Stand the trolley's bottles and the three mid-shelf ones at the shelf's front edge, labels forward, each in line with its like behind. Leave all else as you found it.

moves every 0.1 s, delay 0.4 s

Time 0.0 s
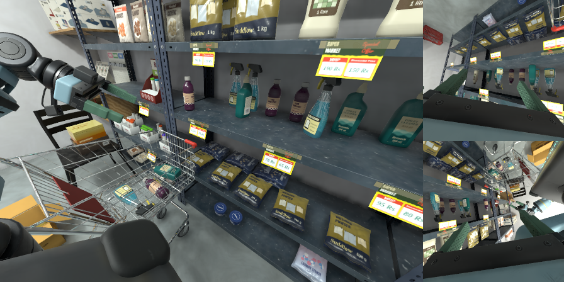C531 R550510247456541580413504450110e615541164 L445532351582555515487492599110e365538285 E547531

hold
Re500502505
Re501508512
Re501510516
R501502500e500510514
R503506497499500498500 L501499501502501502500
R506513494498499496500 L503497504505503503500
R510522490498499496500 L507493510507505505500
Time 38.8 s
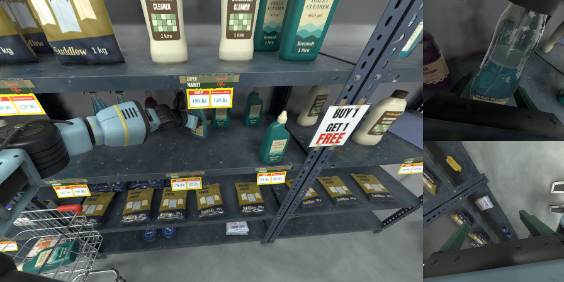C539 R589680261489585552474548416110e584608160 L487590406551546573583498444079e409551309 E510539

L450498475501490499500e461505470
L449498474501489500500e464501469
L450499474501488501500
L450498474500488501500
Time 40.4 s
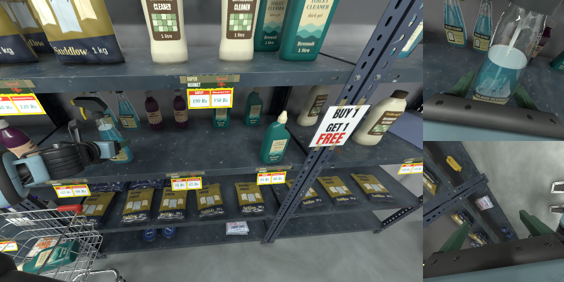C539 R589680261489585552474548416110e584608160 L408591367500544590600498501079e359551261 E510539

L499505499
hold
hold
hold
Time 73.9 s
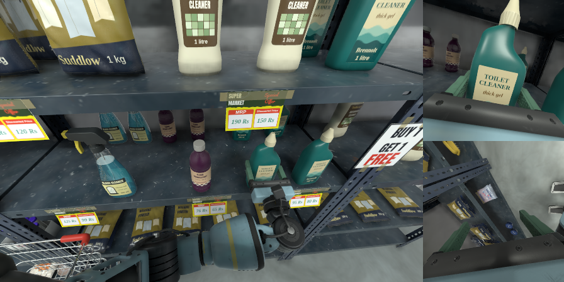C539 R589680261489585552474548416110e584608160 L541594345492483598600500508086e470604277 E510539

hold
L500500499
L501500493
L501500485500501500500
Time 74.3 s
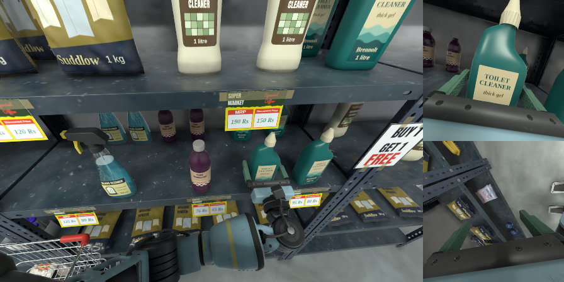C539 R589680260489585552474548416110e584608160 L541594345491482598600500509108e470604277 E510539

L502501476499501501500
L503501469499502502500
L503499469499504504500e494508493
L502499473498505507500e490507497
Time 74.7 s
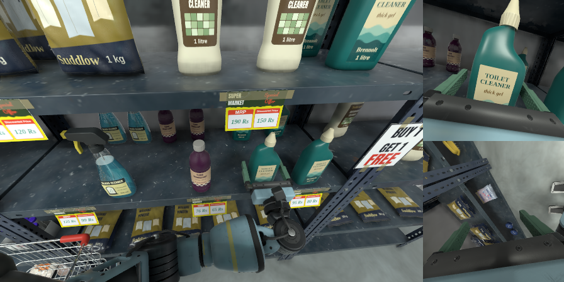C539 R589680260489585552474548416110e584608160 L541594343491482598600500509110e470605277 E510539

L502498476496507510500e488506499
L503497476495509511500
L503496477495510512500
L503497477495510513500
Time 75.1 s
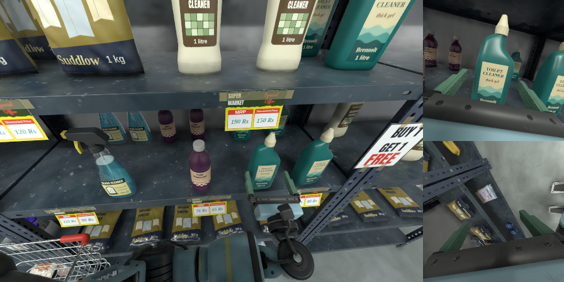C539 R589680261489585552474548416110e584608160 L542594330497484599600505504110e468608273 E510539

L503496477495511513500
L502495476494511513500
L501495476494511513500
L502496476494511513500e494500503
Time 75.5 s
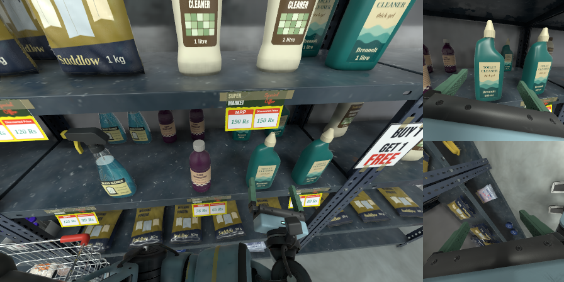C539 R589680261489585552474548416110e584608160 L543593320512493599597522490110e462611273 E510539

L501497478493511513500e496498505
L501497482494510512500
L501498487495509511500
L501499491495508509500
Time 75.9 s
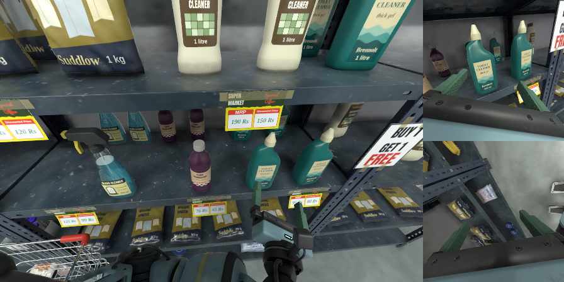C539 R589680261489585552474548416110e584608160 L544591310528506596588539472110e458613273 E510539

L500499495496506507500
L500500498498504505500
hold
hold
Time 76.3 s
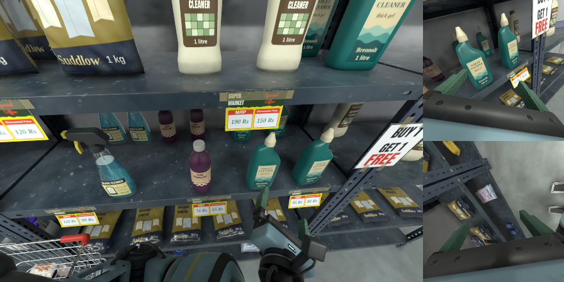C539 R589680261489585552474548416110e584608160 L545590303540520590574550456110e457612274 E510539

hold
B499500503
B497500513
B495500528
B492499543
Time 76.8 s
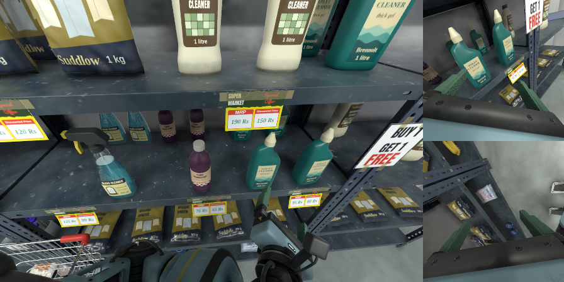C539 R589680261489585552474548416110e584608160 L545590302543525587569553451110e456611275 E510539

B490499554
B488499563
B486499569
B485499574
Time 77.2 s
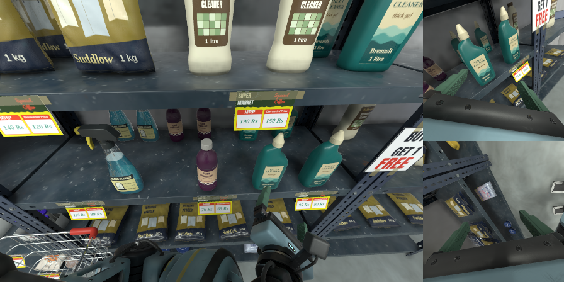C539 R589680261489585552474548416110e583608159 L545590302543525587569553451110e457611276 E510539

B486499574
B487499571
B488499564
B489499555
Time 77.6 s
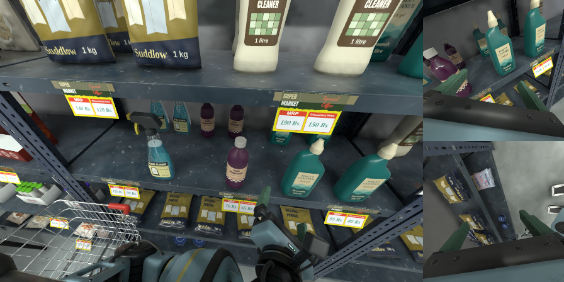C539 R589680261489585552474548416110e583608158 L545590302543525587569553451110e458611277 E510539

B491499544
B494500530
B498500516
hold
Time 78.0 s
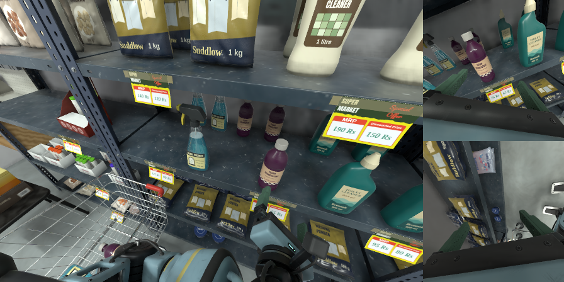C539 R589680261489585552474548416110e583608158 L545590302543525587569553451110e458611277 E510539

hold
hold
hold
hold
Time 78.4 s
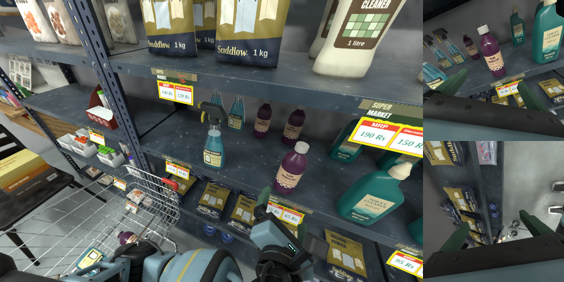C539 R589680261489585552474548416110e584608160 L545590302543525587569553451110e456611276 E510539

hold
L499501501499501502500
L497501501498502504500
L491502505496503507500
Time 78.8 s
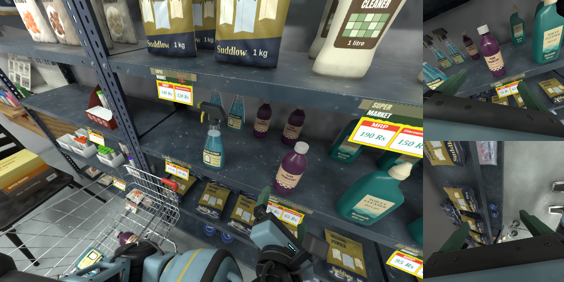C539 R589680261489585552474548416110e584608160 L545590302543525587569553451110e456611275 E510539

L483505509495504510500
L471508514494505512500
L461510518493506513500
L454512519493506514500e456494515
L452514518493505514500e452492513
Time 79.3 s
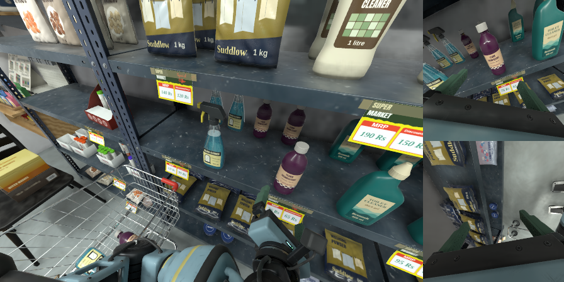C539 R589680261489585552474548416110e584608160 L543591303543531585565555447110e455611277 E510539

L452515516494505513500e451491508
L451516514494505512500e448490504
L450517512494505512500
L451517511494505511500
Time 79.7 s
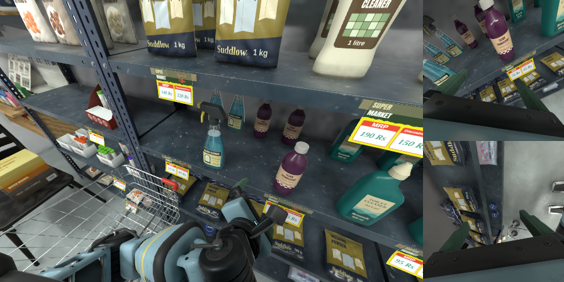C539 R589680261489585552474548416110e584608160 L527595310543547577549560437110e440609282 E510539

L451518510494505511500
L450519509494505512500
L450519508493504512500
L450520506493504512500
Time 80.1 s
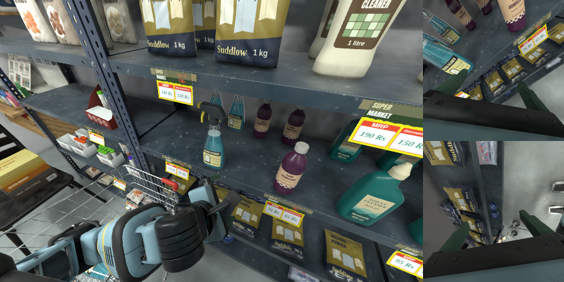C539 R589680261489585552474548416110e584608160 L506602316538561569532561428110e418605284 E510539

L449521503493505512500
L449522500492505513500
L450523496492504513500
L451525493492504513500
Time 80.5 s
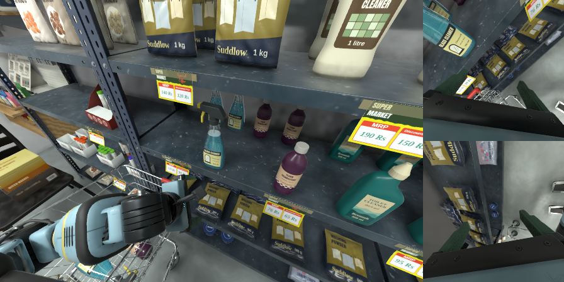C539 R589680261489585552474548416110e584608160 L485609320531574560516558420110e396597281 E510539

L451525490492504512500
L452525489493504512500
L453526487493504511500
L453527486493504511500
